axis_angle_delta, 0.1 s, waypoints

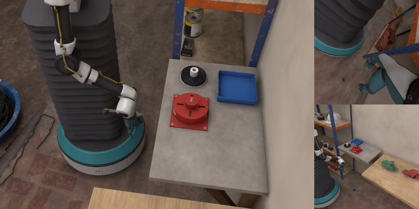R 225 -312 570, 9 -35 -93, 16 93 -33, 61, tips 15 9 124, 23 85 126, 6 84 126, -10 40 66, -21 39 59. Base. Camera 298 -1243 1884, 3 64 -77, 100 -4 1

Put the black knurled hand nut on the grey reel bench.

position: 0.3 2.8 -1.7; rotation: -0.66 -0.57 0.49 3.3; thumb: 0.0 0.0 0.0; index: 0.0 0.0 0.0; middle: 0.0 0.0 0.0; ring: 0.0 0.0 0.0; little: 0.0 0.0 0.0
base: 0.0 0.0 0.0
